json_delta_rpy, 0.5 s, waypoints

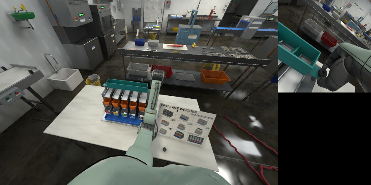R 538 -479 317, 0 0 -100, 71 -70 0, 16, tips 19 31 149, 21 78 150, 9 54 84, -13 51 75. Base. Head -33 45. Camera 98 -45 881, 59 -39 -71, -55 -83 0

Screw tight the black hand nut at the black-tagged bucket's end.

{"arm": {"position": {"x": 0.1, "y": 0.0, "z": 0.2}, "grip": 0.02, "thumb": {"thumb_x": -17.3, "thumb_y": 9.9, "thumb_z": -0.8}, "index": {"index_x": 18.1, "index_y": -10.0, "index_z": -0.8}, "middle": {"middle_x": 0.0, "middle_y": -0.1, "middle_z": -0.8}, "ring": {"ring_x": 0.0, "ring_y": 0.0, "ring_z": 0.1}}, "base": {"forward": 0.1, "left": 0.0, "turn_left": 0.0}, "head": {"pan": -0.2, "tilt": 0.0}}
